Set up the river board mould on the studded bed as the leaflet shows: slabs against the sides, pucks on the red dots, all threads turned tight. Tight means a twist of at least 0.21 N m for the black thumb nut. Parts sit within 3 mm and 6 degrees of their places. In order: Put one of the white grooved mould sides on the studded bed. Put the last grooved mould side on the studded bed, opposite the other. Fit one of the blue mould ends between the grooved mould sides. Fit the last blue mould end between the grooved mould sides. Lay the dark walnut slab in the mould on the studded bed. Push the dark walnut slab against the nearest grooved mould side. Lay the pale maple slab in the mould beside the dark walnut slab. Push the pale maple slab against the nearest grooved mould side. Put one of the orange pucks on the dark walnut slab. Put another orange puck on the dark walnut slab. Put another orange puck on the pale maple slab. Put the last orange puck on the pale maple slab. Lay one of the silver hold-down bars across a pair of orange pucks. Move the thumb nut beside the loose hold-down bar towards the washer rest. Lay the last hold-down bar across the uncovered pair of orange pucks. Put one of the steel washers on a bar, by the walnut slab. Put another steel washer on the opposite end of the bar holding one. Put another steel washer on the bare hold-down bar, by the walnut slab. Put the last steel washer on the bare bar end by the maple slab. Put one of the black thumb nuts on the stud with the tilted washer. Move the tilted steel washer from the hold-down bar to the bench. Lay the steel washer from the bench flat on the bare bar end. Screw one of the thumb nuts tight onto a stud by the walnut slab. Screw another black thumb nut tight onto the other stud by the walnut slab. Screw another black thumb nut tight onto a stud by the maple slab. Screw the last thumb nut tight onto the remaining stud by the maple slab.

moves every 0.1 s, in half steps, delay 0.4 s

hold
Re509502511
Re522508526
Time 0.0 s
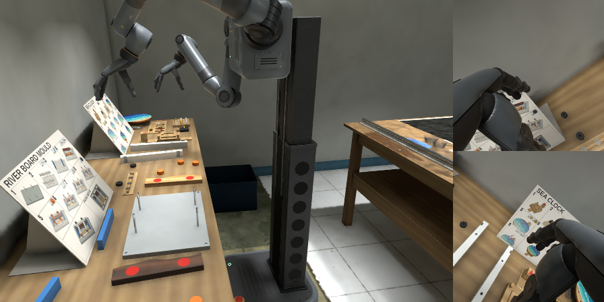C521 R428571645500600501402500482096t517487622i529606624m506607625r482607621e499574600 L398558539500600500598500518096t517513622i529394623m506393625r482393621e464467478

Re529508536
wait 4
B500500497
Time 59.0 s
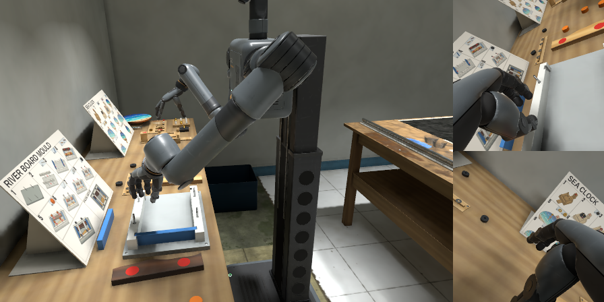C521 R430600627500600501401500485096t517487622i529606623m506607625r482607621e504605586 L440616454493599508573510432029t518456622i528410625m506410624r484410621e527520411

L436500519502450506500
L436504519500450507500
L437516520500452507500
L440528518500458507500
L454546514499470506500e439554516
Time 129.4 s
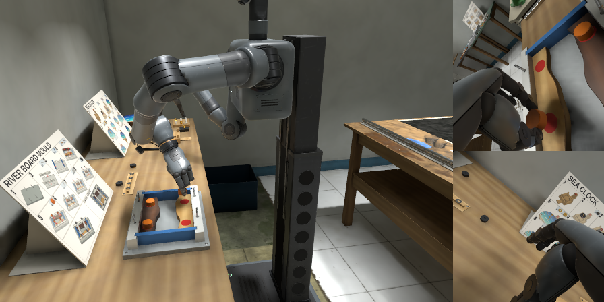C521 R430600627500600501401500485096t517487622i529606623m506607625r482607621e504605586 L460631492522597513450500587014t517476623i525436625m506455563r486457556e461532446

L500504500
L502508499
L503510498
L503512498
L502512499
L503510501
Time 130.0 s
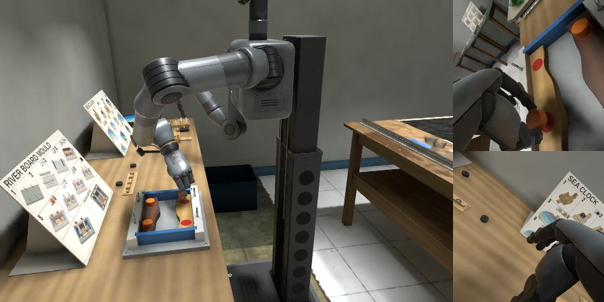C521 R430600627500600501401500485096t517487622i529606623m506607625r482607621e504605586 L460632492521597512450500587014t517476623i525436625m506455563r486457556e461533446

L503510501
L500512500
L499512498
L499508498
L500500500
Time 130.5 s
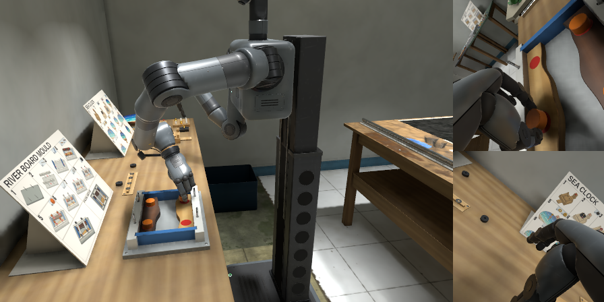C521 R430600627500600501401500485096t517487622i529606623m506607625r482607621e504605586 L461635492521597512450500587014t517476623i525436625m506455563r486457556e461535446

hold
hold
hold
hold
hold
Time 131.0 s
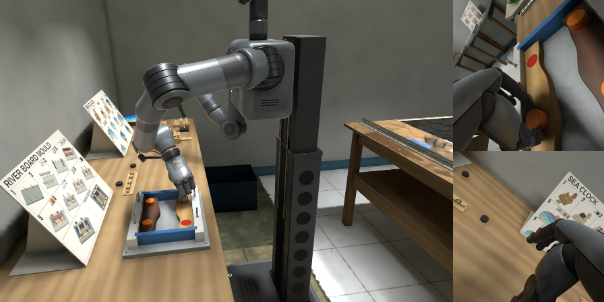C521 R430600627500600501401500485096t517487622i529606623m506607625r482607621e504605586 L461637492521597512450500587014t517476623i525436625m506455563r486457556e461536447

Lt502490498i499510497
Lt501495499i500505499
Lt500501500i500499500
hold
Lt500501500i500498500
Lt500502500i500498500
Lt500503500i500497500
Lt500508500i501488500m500501505r500501504
Li501485500m500500506r500502506
Lt500504500i501486499m500500506r500502507
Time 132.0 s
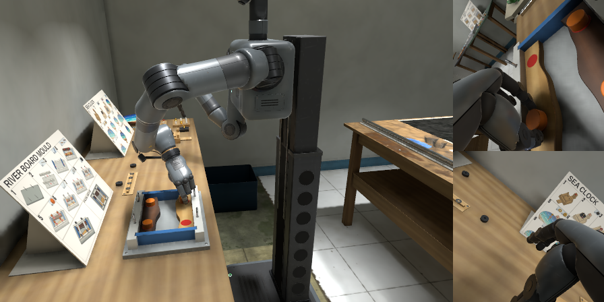C521 R430600627500600501401500485096t517487622i529606623m506607625r482607621e504605586 L461637492521597512450500587017t516479623i525434625m506455563r486457556e461536446

Li501491499m500500506r500501505
Li500498500m500500505r500500504
Lt501500500i500504501
L500482500m500500502
L500456500i499505500r500500501
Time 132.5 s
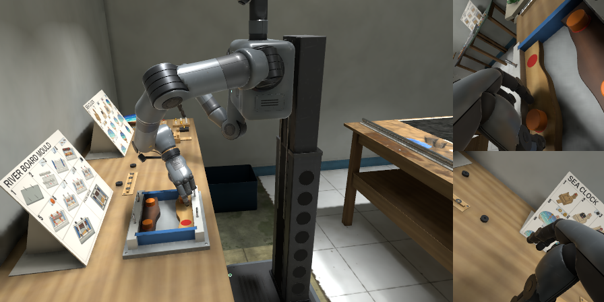C521 R430600627500600501401500485096t517487622i529606623m506607625r482607621e504605586 L461637492521597512450500587032t516486623i527417624m506456571r487460564e461536447

L496430512500496500500
L495412532499488498500i500501500
L490424562499474498500
L485454594500458500500
L482478608500448500500
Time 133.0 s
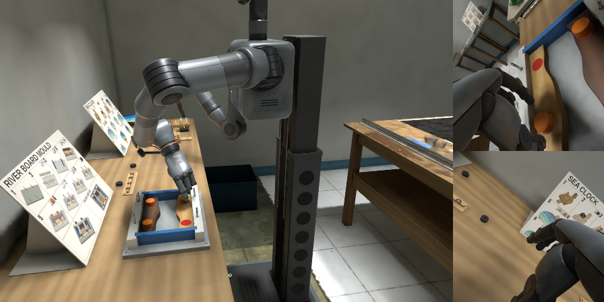C521 R430600627500600501401500485096t517487622i529606623m506607625r482607621e504605586 L460628493521597513449500586030t517486623i526422625m506456575r487459567e462530445

L480494604502444499500
L483500598502444499500
L487500593502444499500e487524535
L487500590502444499500
L486502588501444502500
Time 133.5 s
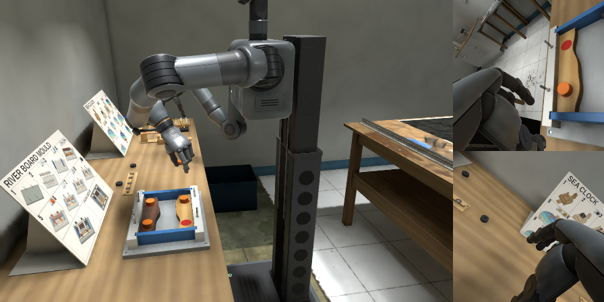C521 R430601627500600501401500485096t517487622i529606623m506607625r482607621e504605586 L456616516515597519420500560030t517486623i526422625m506456575r487459567e457532453

L485502586501444502500
L485502586503444501500
L487502585503444501500
L487500585501444502500
L485500589501444502500
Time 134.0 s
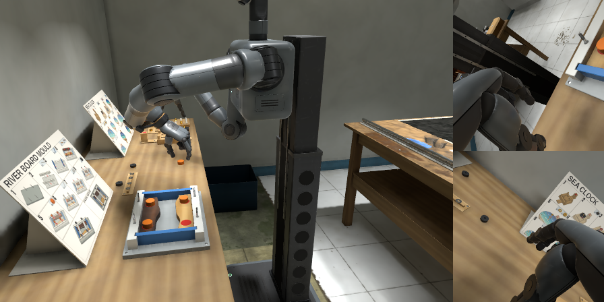C521 R430600627500600501401500485096t517487622i529606623m506607625r482607621e504605586 L451616541503597523401501512030t517486623i526422625m506456575r487459567e454538462

L485500594503444501500
L484502599503442501500
L485504604501442502500
L485516604501446502500
L484534599501452502500
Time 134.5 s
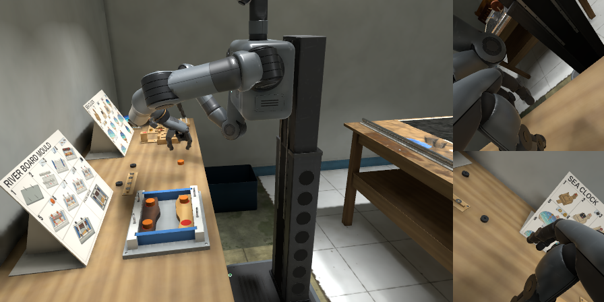C521 R430600627500600501401500485096t517487622i529606623m506607625r482607621e504605586 L447616565491597522408500461030t517486623i526422625m506456575r487459567e453542471

L487550575501464502500
L493564540503480501500
L497564514
L498552501502498503500
L499532498
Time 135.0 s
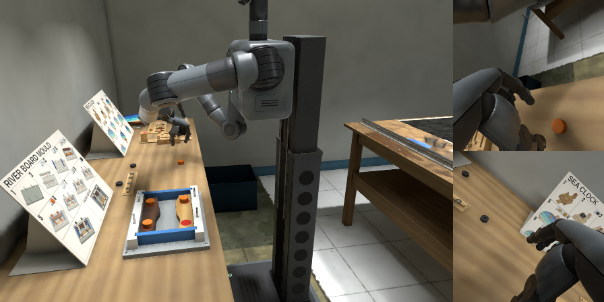C521 R430600627500600501401500485096t517487622i529606623m506607625r482607621e504605586 L442623591482597515435500424030t517486623i526422625m506456575r487459567e452546489

hold
L500502500
L500500500500500500500
hold
L500516500
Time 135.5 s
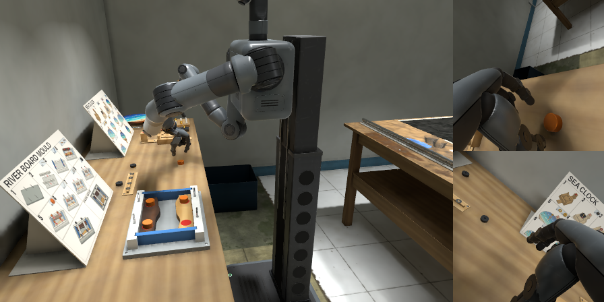C521 R430600627500600501401500485096t517487622i529606623m506607625r482607621e504605586 L441634592481597515437500422030t517486623i526422625m506456575r487459567e455553492

L501542502
L501552502
L501546502
L500530500
L502512499
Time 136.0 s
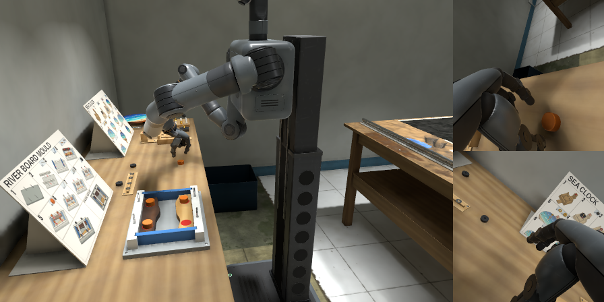C521 R430600627500600501401500485096t517487622i529606623m506607625r482607621e504605586 L441638592481597515437500422030t517486623i526422625m506456575r487459567e456556493

L500502500
hold
L500500500i500501500
Lt500495500i500505500
hold
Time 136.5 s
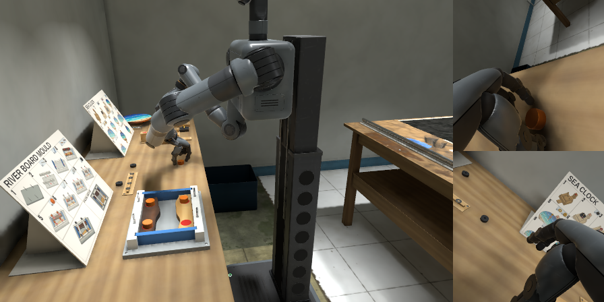C521 R430600627500600501401500485096t517487622i529606623m506607625r482607621e504605586 L441645593481597515437500422030t517486623i526422625m506456575r487459567e459561495

Li500505500
Lt500496500i500505500
Li500505500
Lt500496500i500505500
Lt500496500i500505500
Lt500496500i500505500
Lt500496500i500506500
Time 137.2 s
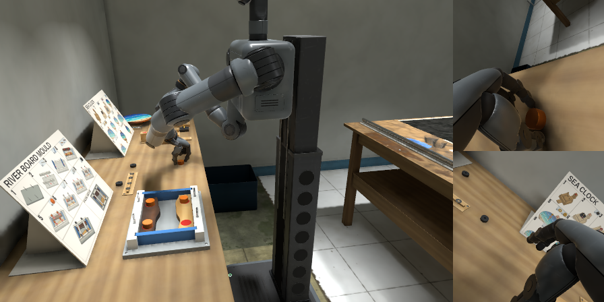C521 R430600627500600501401500485096t517487622i529606623m506607625r482607621e504605586 L441645593481597515437500422021t517480623i526429625m506456575r487459567e459561495

Lt500498500i500504499
Lt500494499i499507498m500500498r500500498
Lt501489497i499510496m500500497r500500497
L500482500m500500497r500500497
L500456500t502488498i499511497m500500497r500500497
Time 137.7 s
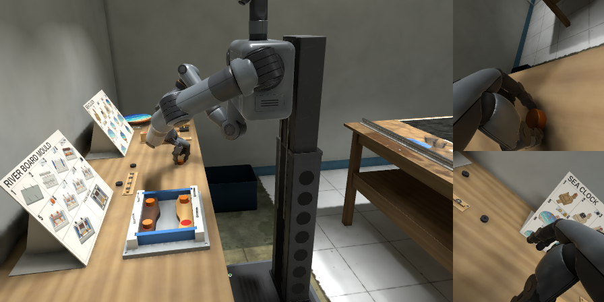C521 R430600627500600501401500485096t517487622i529606623m506607625r482607621e504605586 L442645593481597515437500422015t517477624i525434626m506456575r487459567e459561495

L501424497t502492499i499508498m500500497r500500497
L503398491t502495499i500506499m500500497r500500497
L506396465500510500500m500500497r500500497
L513410432500526500500t501493499i499508498m500500497r500499498
L516438401499538498500t501492499i499509498m500500497r500499498
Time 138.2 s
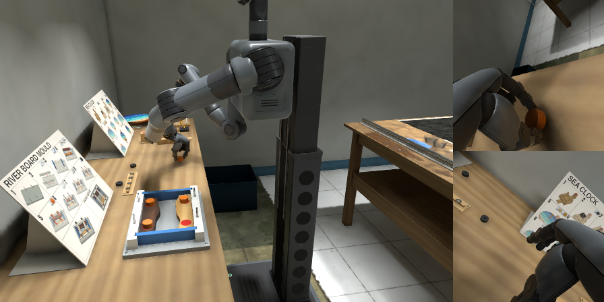C521 R430600627500600501401500485096t517487622i529606623m506607625r482607621e504605586 L441636592481597515437500422013t516475623i525435625m506456570r487459562e455555492

L517472381499544498500t501490498i499510497m500500497r500499498
L519494373499550498500t502489498i499510497m500499498r500499498
L521500371499554498500t502488498i499511497m500499498
L520502374499556498500r500499499
L519502377499556498500
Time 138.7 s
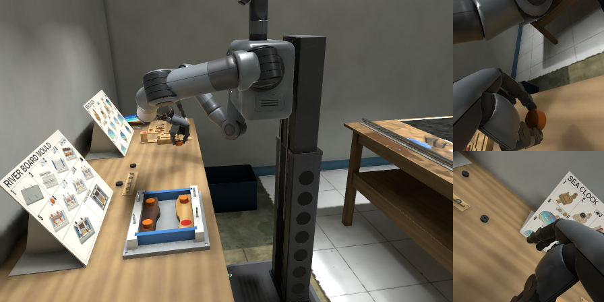C521 R430600627500600501401500485096t517487622i529606623m506607625r482607621e504605586 L445616572484597520420500440014t516476624i525435625m506456565r487458558e452541472

L519502380498556497500
L518504382496558498500
L517504384497558499500
L517502384497558499500
L518502382497558499500e521470462
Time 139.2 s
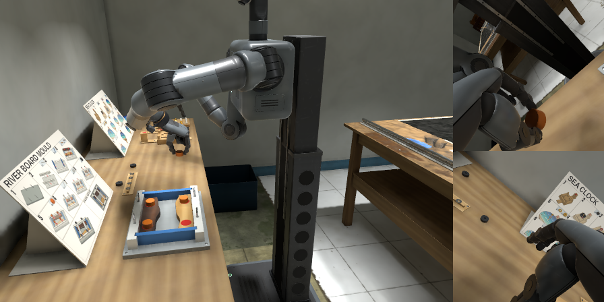C521 R430600627500600501401500485096t517487622i529606623m506607625r482607621e504605586 L451615539496597525401500487013t516475624i525435625m506455564r486457557e458539453

L520502381499558498500e524464460
L521502379499556498500
L519502377497556499500
L520502374497554499500
L522502373496552498500
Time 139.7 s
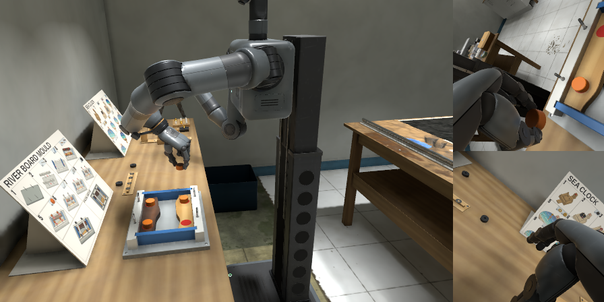C521 R430601627500600501401500485096t517487622i529606623m506607625r482607621e504605586 L457616507509597523408499540013t516475624i525435625m506455564r486457557e464531441

L521510379496546498500
L519522387497540499500t503489497i499512496e550478463
L515540414499530498500e531492477
L509558448499518498500
L503562476497508499500
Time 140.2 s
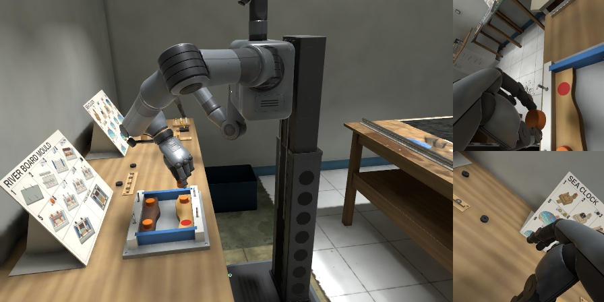C521 R430600627500600501401500485096t517487622i529606623m506607625r482607621e504606586 L463616473519597516437499578013t516475624i525435625m506455564r486457557e478522427

L500552493
L502532499
L502512499500502500500
Lt503492499i499508498
Lt502495500i499505499m500500501r500501501
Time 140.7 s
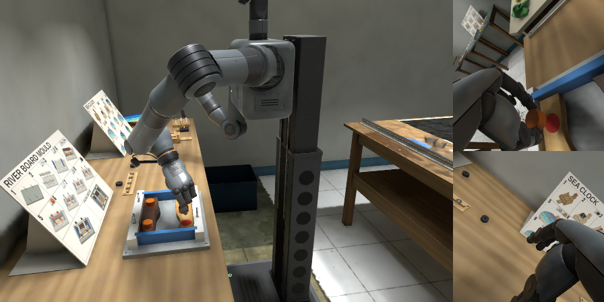C521 R430601627500600501401500485096t517487622i529606623m506607625r482607621e504605586 L465630460522597512450500587014t517476623i525435625m506455564r486457557e480526425

Lt502494499m500501502r500501502
L500502500m500501503r500501502
L503508501r500500502
L504510499
L502510499
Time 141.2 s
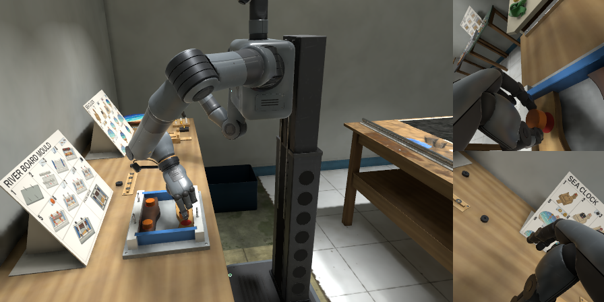C521 R430600627500600501401500485096t517487622i529606623m506607625r482607621e504605586 L465631460522597512451500587015t518476624i525435625m506455565r487458558e480527425

L502510499
L504510499
L503510501
L502512499
L500512500
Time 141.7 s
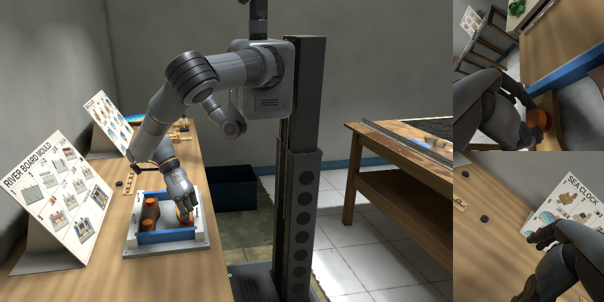C521 R430600627500600501401500485096t517487622i529606623m506607625r482607621e504605586 L466634460522597512451500587014t518476624i525434625m506456567r487458560e479528426

L500512500
L500510500
L500500500t500493499i499507498m500500501r500501500
hold
Lt501493499m500500499
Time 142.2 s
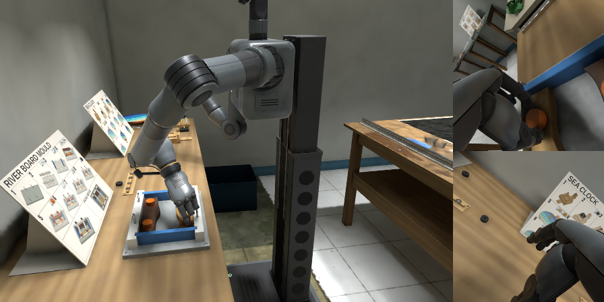C521 R430600627500600501401500485096t517487622i529606623m506607625r482607621e504605586 L466637460522597512451501587014t518476624i525435625m506456567r487458560e479530426

Lm500500499r500500499
hold
hold
Lt501495499i500504499
Lt500499500i500501500
Lt500501500i500499500
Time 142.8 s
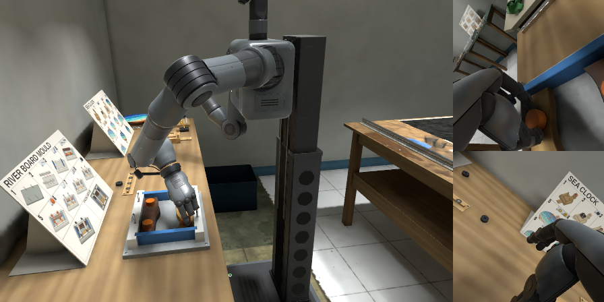C521 R430600627500600501401500485096t517487622i529606623m506607625r482607621e504605586 L466637460522597512451500587014t517476624i525435625m506456566r487459559e479530426

Lt500501500i500499500
Lt500502500i500498500
Lt500503500i500497500
Lt500506500i501491500m500500502r500501502
Lt500506500i501488500m500500505r500501505
Lt500503500i501489500m500500506r500501506
Li501492499m500500505r500500505
L500492500m500500503
L500466500i500501500m500500502
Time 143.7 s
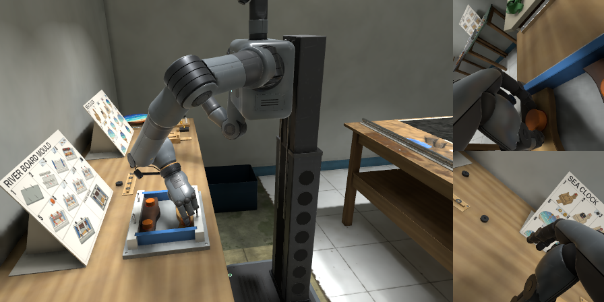C521 R430600627500600501401500485096t517487622i529606623m506607625r482607621e504605586 L466637460522597512451500587023t517482624i526428625m506456568r487459560e479530426

L500440500i499504501r500500501
L502426499i499505501m500500501
L502428499
L500442500
L501460502
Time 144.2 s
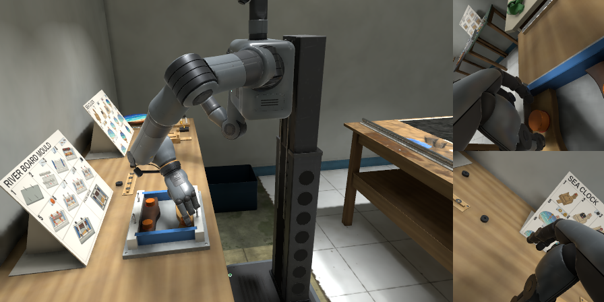C521 R430600627500600501401500485096t517487622i529606623m506607625r482607621e504605586 L466632460522597512451500587029t517484624i527420625m506456574r487460566e481526424

L500480500
hold
L500500500
hold
Li500499500
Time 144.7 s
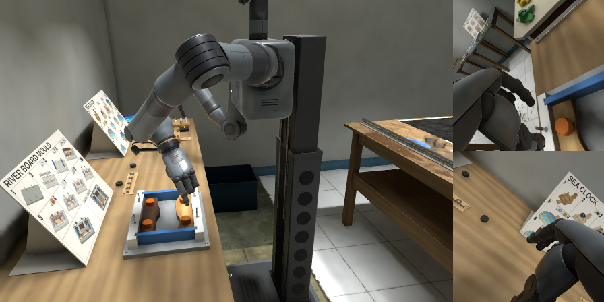C521 R430600627500600501401500485096t517487622i529606623m506607625r482607621e504605586 L466616460521597512451500587027t517484624i526424625m506456575r487460567e486518422

Lt500504501i501494501m500500507
Lt500514501i502483501m500494525
Lt500522499i502479500m500470543
Lt500523497i502481498m500448539
Li501487497m500449521
Li501493498m500466505
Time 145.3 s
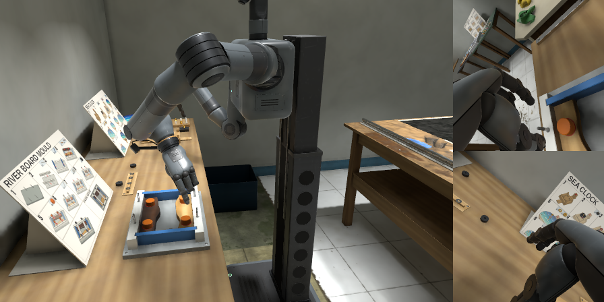C521 R430600627500600501401500485096t517487622i529606623m506607625r482607621e504605586 L466616460522597512451500587037t517490625i527416627m506456586r487460567e486519422

Lm500484500
hold
hold
hold
hold
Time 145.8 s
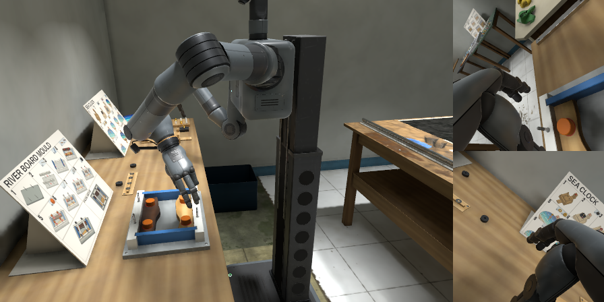C521 R430600627500600501401500485096t517487622i529606623m506607625r482607621e504605586 L466616460522597512451500587096t516512622i529394624m506395625r487460567e486519422

hold
L500500471498502501500t500490502i500504501m500504500
L499500441498504504500t500484502i499510501m500510500
L502500412497506507500t500484501i499512501m500511500
L502500391496510508500t500489500i499512500m500511500
L502498379496514508500t500490500i499511500m500512500
L501498377495514511500t500492500i499511500m500512500e579478482
L501498375495516511500t500491500i499511500m500512500
